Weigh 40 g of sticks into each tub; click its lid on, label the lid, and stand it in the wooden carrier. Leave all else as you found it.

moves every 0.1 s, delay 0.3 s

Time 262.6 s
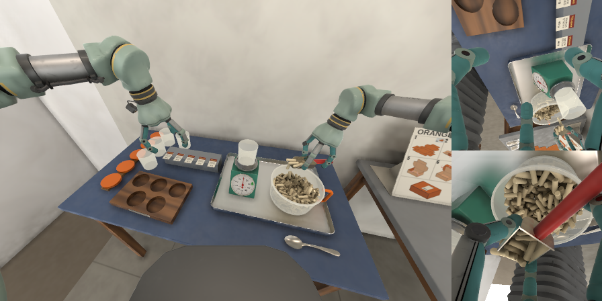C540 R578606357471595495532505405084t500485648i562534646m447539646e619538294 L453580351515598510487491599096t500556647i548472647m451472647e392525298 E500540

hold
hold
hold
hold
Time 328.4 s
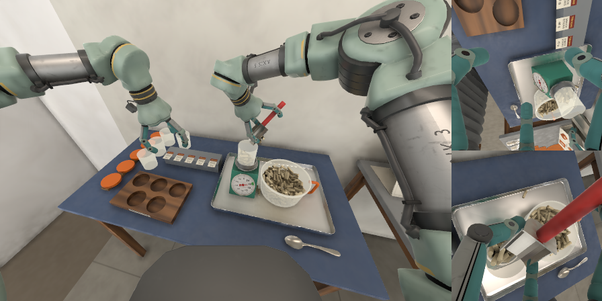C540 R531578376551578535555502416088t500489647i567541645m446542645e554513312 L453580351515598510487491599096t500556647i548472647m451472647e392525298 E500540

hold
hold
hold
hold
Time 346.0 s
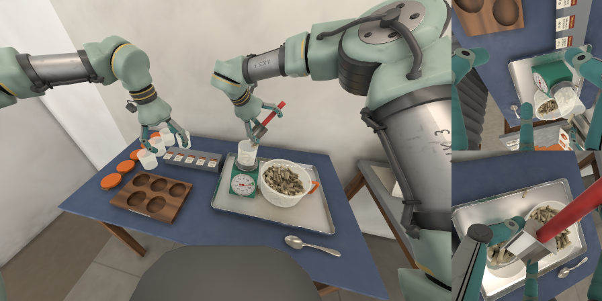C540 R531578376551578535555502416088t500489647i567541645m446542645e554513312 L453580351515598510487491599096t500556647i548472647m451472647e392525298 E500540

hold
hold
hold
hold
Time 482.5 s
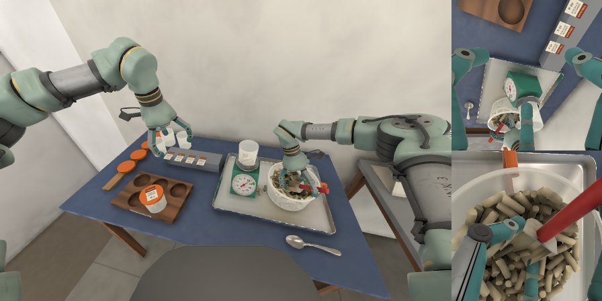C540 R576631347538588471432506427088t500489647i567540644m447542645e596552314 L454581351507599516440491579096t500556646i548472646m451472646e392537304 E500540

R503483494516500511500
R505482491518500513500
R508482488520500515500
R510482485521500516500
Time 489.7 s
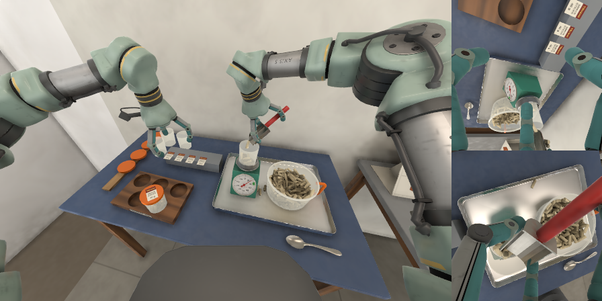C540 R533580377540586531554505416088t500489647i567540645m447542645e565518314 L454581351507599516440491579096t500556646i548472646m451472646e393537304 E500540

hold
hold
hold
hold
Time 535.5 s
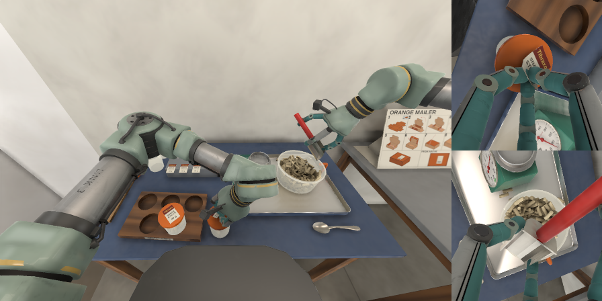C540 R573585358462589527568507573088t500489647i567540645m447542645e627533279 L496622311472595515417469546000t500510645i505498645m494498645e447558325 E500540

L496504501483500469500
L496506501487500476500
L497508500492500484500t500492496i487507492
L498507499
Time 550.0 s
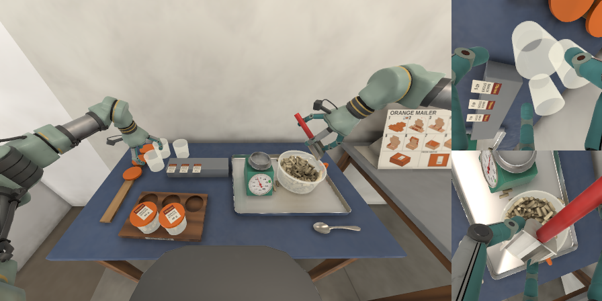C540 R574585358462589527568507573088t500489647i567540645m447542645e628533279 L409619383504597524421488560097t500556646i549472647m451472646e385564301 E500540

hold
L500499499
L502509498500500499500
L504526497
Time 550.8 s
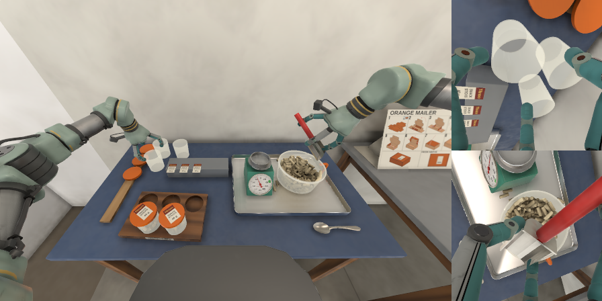C540 R574585358462589527568507573088t500489647i567540645m447542645e628533279 L408622389504596527422486561097t500556646i549472647m451472646e388566304 E500540

hold
L500500498
hold
hold
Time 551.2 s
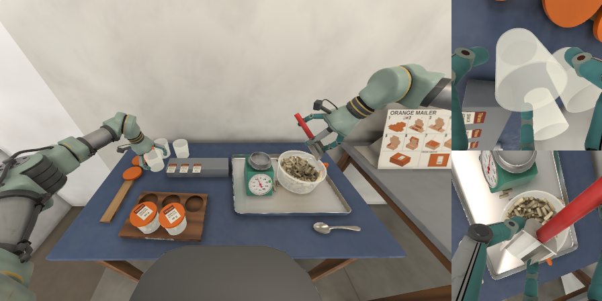C540 R574585358462589527568507573088t500489647i567540645m447542645e628533279 L409635389504596527422486561097t500556646i549472647m451472646e389573304 E500540

hold
hold
hold
L501498498
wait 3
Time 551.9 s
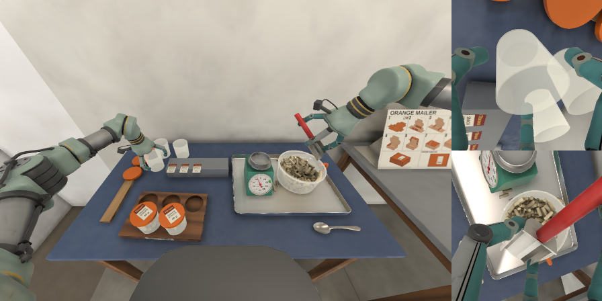C540 R574585358462589527568507573088t500489647i567540645m447542645e628533279 L409635389504596527422486561097t500556646i549472647m451472646e389573304 E500540

Lt500495500i497502500m504502500
Lt500487500i490505500m511506500
Li490505500
Lt500489500i490506500m511506500
Lt500489500i490506500m510506500
Lt500499500i498501500m502501500
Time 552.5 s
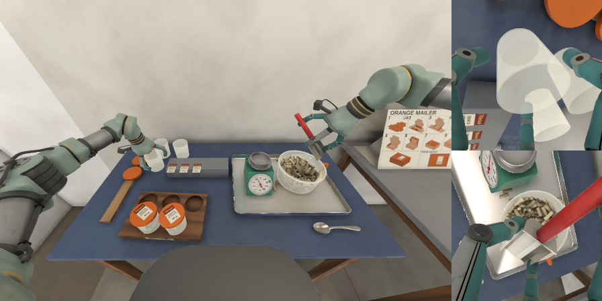C540 R574585358462589527568507573088t500489647i567540645m447542645e628533279 L409635388504596527422486561089t500552647i546474647m454474646e389573304 E500540

Lt500496499i494503499m506503499
Lt500495498i492505498m508505498
L500496499
L500482499
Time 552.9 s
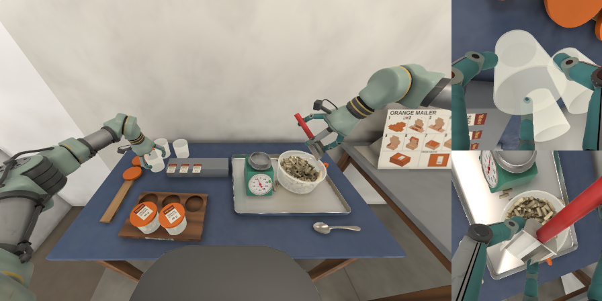C540 R574585358462589527568507573088t500489647i567540645m447542645e628533279 L409635388504596527422486561073t500543647i539477647m461478647e389573304 E500540

L501463499m507504499
L505443498
L513434496
L532439492500501499500
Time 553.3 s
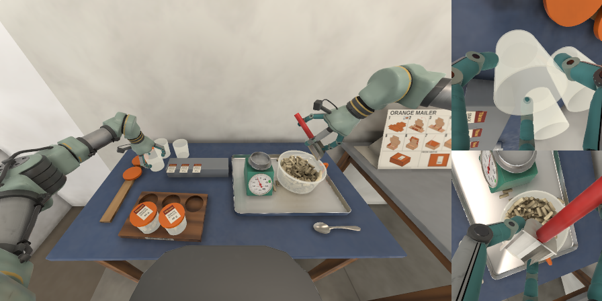C540 R574585358462589527568507573088t500489647i567540645m447542645e628533279 L409632388504596527422486561072t500543646i539478647m462479646e389572304 E500540

L550452489
L566468487500502500500
L573478486
L576484485
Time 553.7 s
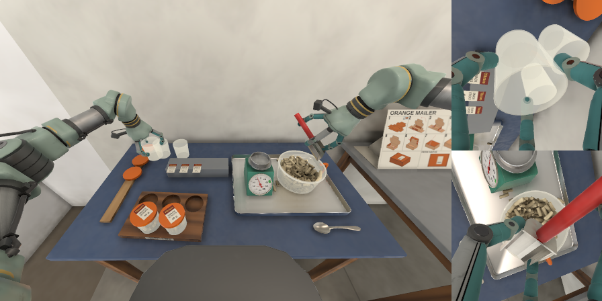C540 R574585358462589527568507573088t500489647i567540645m447542645e629533279 L415612387505596527422486561072t500543646i539478647m462479646e388562304 E500540

L577486484500501500500
L576486484
L576486484500502499500
L575486485
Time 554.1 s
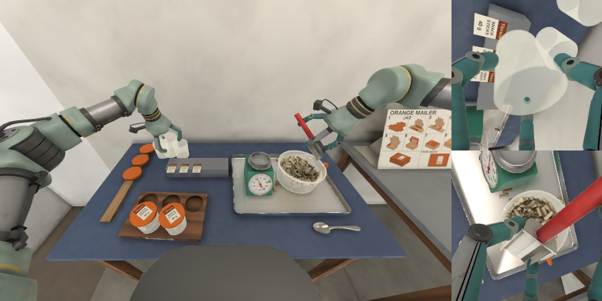C540 R574585358462589527568507573088t500489647i567540645m447542645e628533279 L439605383505596528423486562072t500543646i539478647m462479646e394557309 E500540

L576486485500502499500
L576487485
L576486484
L575486484500501500500
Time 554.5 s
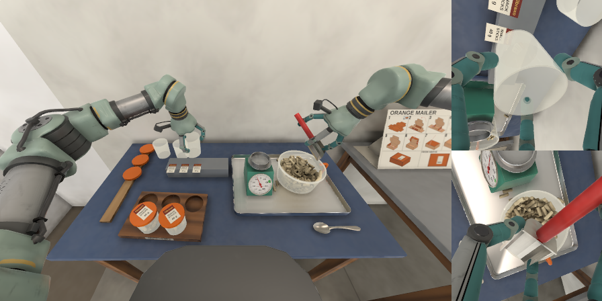C540 R574585358462589527568507573088t500489647i567540645m447542645e628533279 L465601378506596528424486564072t500543646i539478647m462479646e406554316 E500540

L575486484
L575486485500502499500
L573486485
L566487486
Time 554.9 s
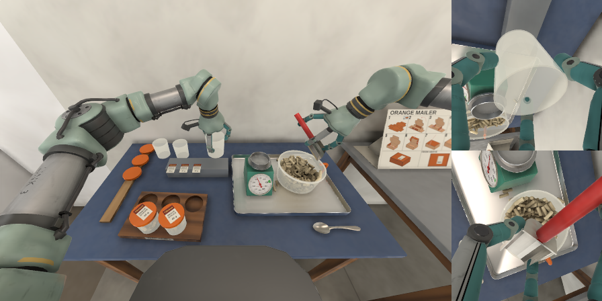C540 R574585358462589527568507573088t500489647i567540645m447542645e628533279 L491596373506596527425486565072t500543646i539478647m462479646e425550322 E500540

L555490488500501500500
L534493492
hold
L502498498
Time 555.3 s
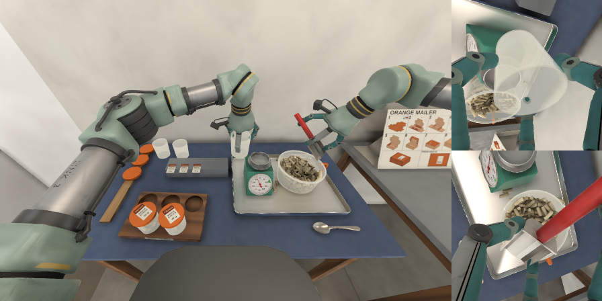C540 R574585358462589527568507573088t500489647i567540645m447542645e628533279 L516592369507596527426487566072t500543646i539478647m462479646e446546323 E500540

hold
hold
hold
hold
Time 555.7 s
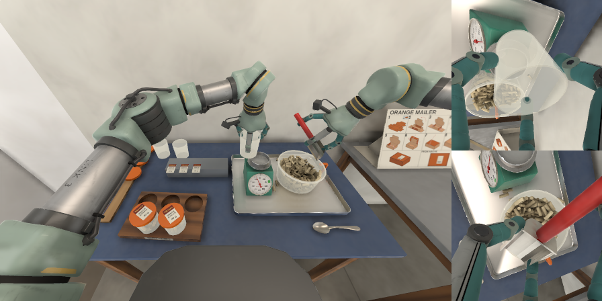C540 R573585358462589527568507573088t500489647i567540645m447542645e627533279 L522591368506596527426486566072t500543646i539478647m462479646e455545323 E500540

Lm506505499 B500497502
B498488508
B497475518
B495462527
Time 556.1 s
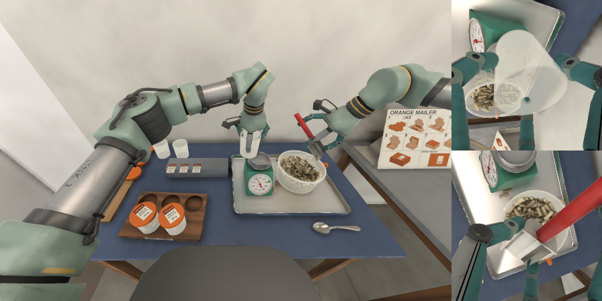C540 R573585358462589527568507573088t500489647i567540645m447542645e628533279 L522591368507596527426487566072t500543646i539478647m462479646e455545323 E500540

B494452534
B493445539
B494441542
B494442542
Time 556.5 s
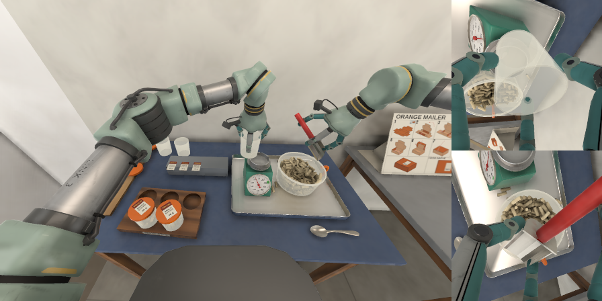C540 R574585358463589527568506573088t500489647i567540645m447542645e628533277 L523591368507596527426487566072t500543646i539478647m462479646e456545323 E500540

B494446539
B494454534
B495463526
B497476517
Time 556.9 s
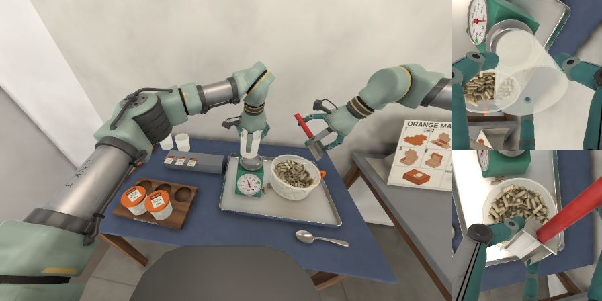C540 R573585358462588527568507573088t500489647i567540645m447542645e625533278 L522591368506596527426486566072t500543646i538478647m462479646e453545324 E500540

hold
hold
hold
hold
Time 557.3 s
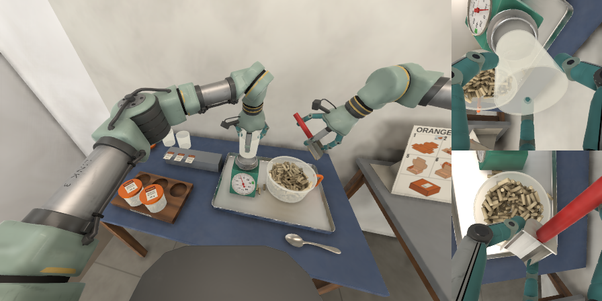C540 R572585358462588527568507573088t500489647i567540645m447542645e625533279 L521591368506596527426486566072t500543646i538478647m462479646e452545323 E500540

hold
hold
hold
hold
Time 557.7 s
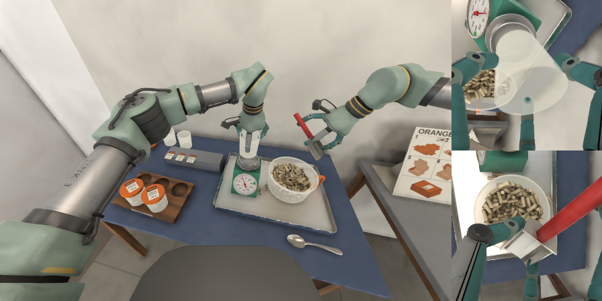C540 R573585358463589527568506573088t500489647i567540645m447542645e629533279 L522591368507596527426487566072t500543646i538478647m462479646e455545323 E500540

hold
R498498499 L497505499
L499512498i494505499m507503499
L500517498500500499500
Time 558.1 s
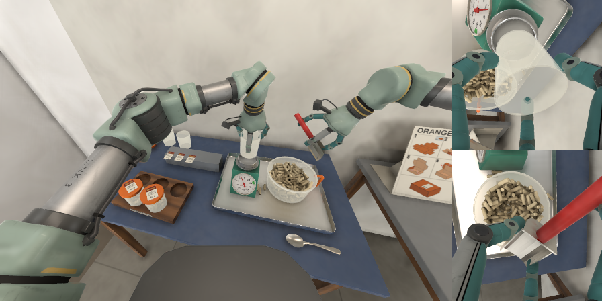C540 R573585358462589527568507573088t500489647i567540645m447542645e627533279 L522591368506596527426486566072t500543646i538478647m462479646e454545323 E500540

L499517499
L498516499
L498515499
L498514499
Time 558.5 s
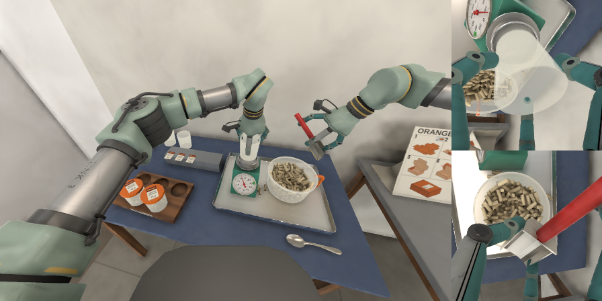C540 R574585358462589527568507573088t500489647i567540645m447542645e628533279 L523595368507596527426487566072t500543646i539478647m462479646e454547323 E500540

L499513498
L499509498
hold
hold
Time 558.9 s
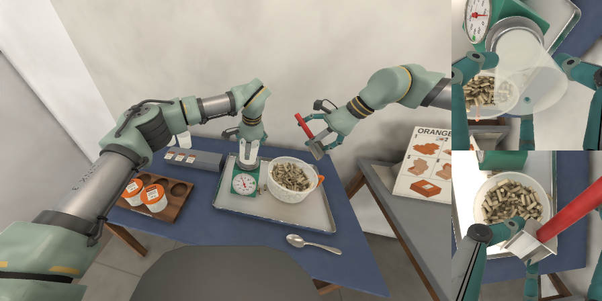C540 R574585358462589527568507573088t500489647i567540645m447542645e628533279 L522601368508596527426487566072t500543646i539478647m462479646e453551324 E500540

Li493504499m507505499
hold
hold
hold
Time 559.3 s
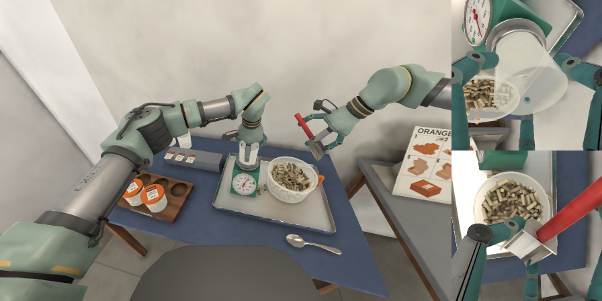C540 R574585358462589527568507573088t500489647i567540645m447542645e628533279 L522603368507596527426487566072t500543646i539478647m462479646e453553324 E500540

hold
hold
hold
hold
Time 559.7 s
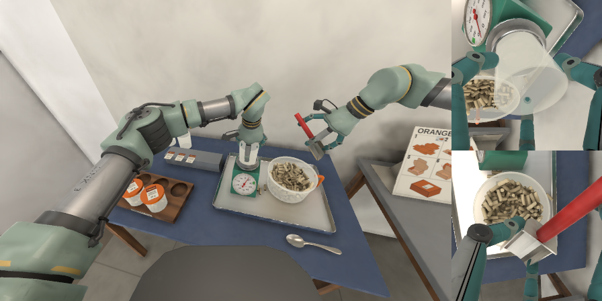C540 R574585358462589527568507573088t500489647i567540645m447542645e628533279 L522603368507596527426487566072t500543646i539478647m462479646e453553324 E500540

hold
hold
hold
Lt500497500i496502499m504503499
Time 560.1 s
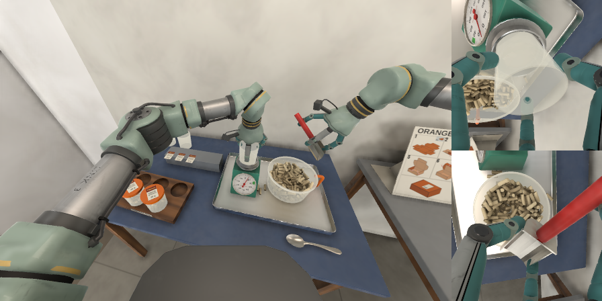C540 R574585358462589527568507573088t500489647i567540645m447542645e628533279 L522603368507596527426487566072t500543646i539478647m462479646e453553324 E500540

Lt500499500i499500500m501501500
Lt500501500i501499500m499499500
Lt500502500i502499500m498499500
Lt500504500i503498500m497498500
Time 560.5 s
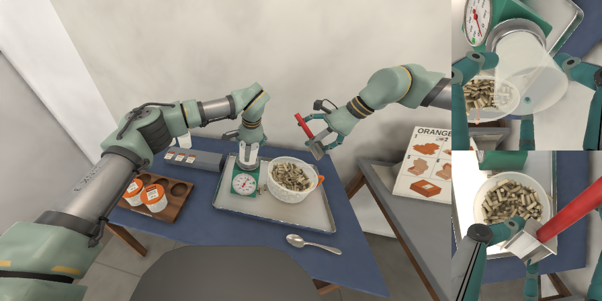C540 R574585358462589527568507573088t500489647i567540645m447542645e628533279 L522603368507596527426487566072t500543646i539478647m462479646e453553324 E500540

Lt500507500i505497500m494497500
Lt500510500i508495500m491494500
hold
Lt500505500
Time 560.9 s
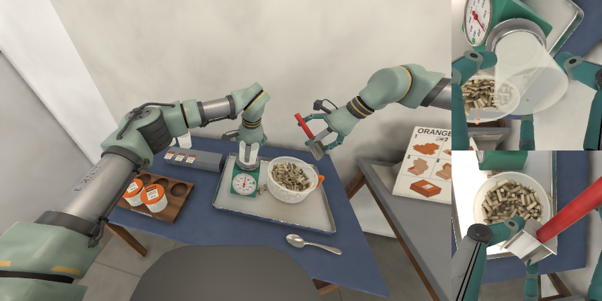C540 R574585358462589527568507573088t500489647i567540645m447542645e628533279 L522603368507596527426487566078t500547646i541477647m460477646e453553324 E500540

hold
Lt500501500
hold
R493502502503500502500 L499492499
R481513511509500506500 L499477499
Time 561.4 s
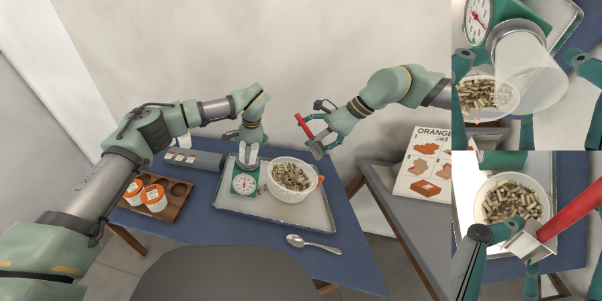C540 R574585358462589527568507573088t500489647i567540645m447542645e628533279 L522603368507596527426487566096t500556646i548472647m451472646e453553324 E500540

R468525520515500510500 L494459498
R461533526519500513500 L482445496
R458535529521501514500 L465446492
R458535529522501514500 L445459488
R462536524519501513500 L431476484
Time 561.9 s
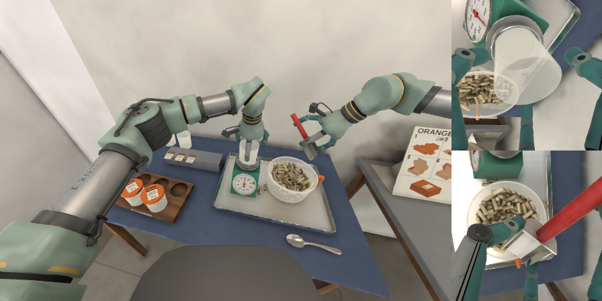C540 R569589362458584534568505573088t500489647i567540645m447542645e628537280 L522597368507596527426487566096t500556646i548472647m451472646e453549323 E500540

R477541510513500509500e496529512 L423489482
R492545498 L422494481
R504548490 L423496481
R507544488502500501500 L423495481
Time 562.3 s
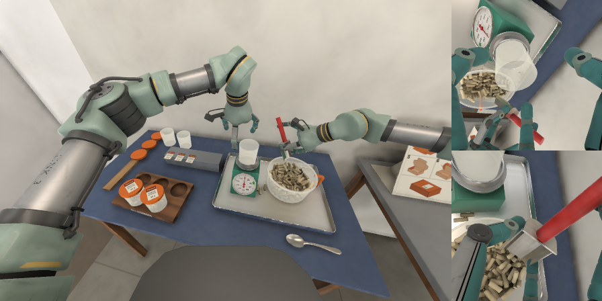C540 R555601372446566552568498573088t500489647i567540645m447542645e627548285 L507583365508596527426487566096t500556646i548472647m451472646e438539322 E500540

R509538487504500503500 L423496481
R508531487505500503500 L425496482
R507527489503500502500 L433496485
R504524492498500498500 L448497488
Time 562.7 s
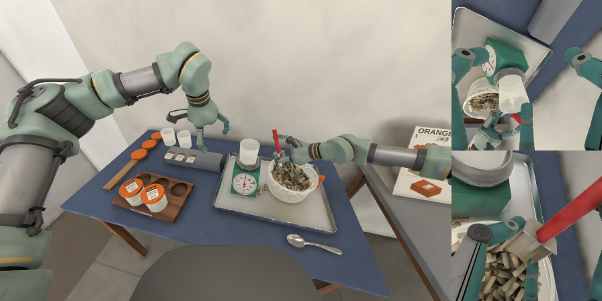C540 R555616371443561556568497573088t500489647i567540645m447542645e628556286 L481581359508596527426487566096t500556646i548472647m451472646e413539316 E500540

R503521494492500494500 L469498493
R503517494487500491500
R504512493483500488500
R508508489483501489500
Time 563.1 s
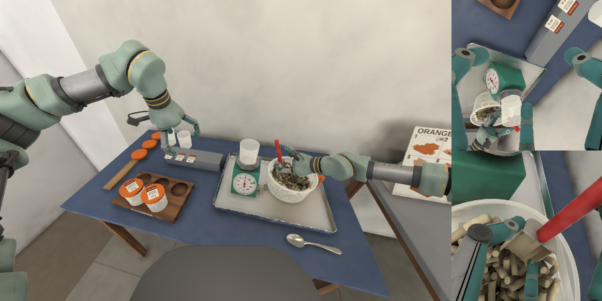C540 R558626369442557558568496573088t500489647i567541645m447542645e631562284 L458580354508596527426487566096t500556646i548472647m451472646e393540306 E500540

R510502483
R513500478493500496500
R513500478493500495500e503491495
R512502480491500494500
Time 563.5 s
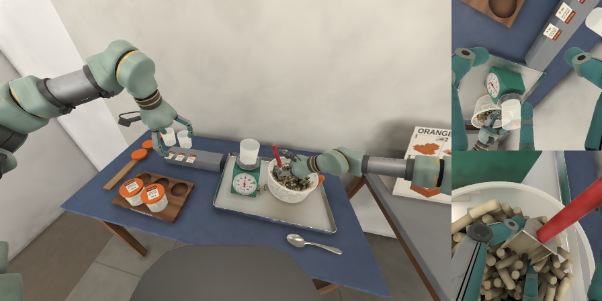C540 R559632366449572547568500573088t500489647i567540645m447542645e628559287 L455580353508596527426487566096t500556646i548472647m451472646e391541304 E500540

R511502483489501492500
R511501483489501493500
R510499484490500493500
R510497484490500494500
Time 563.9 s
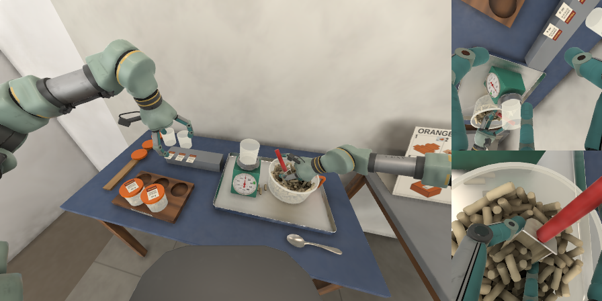C540 R563633360454579540568502573088t500489647i567540645m447542645e629556285 L455580353507596527426487566096t500556646i548472647m451472646e391540304 E500540

R509494485490500494500e499495501
R508490486490501494500e498494503 Le502503502
R506487489490501493500e494491507
R504485492489501492500
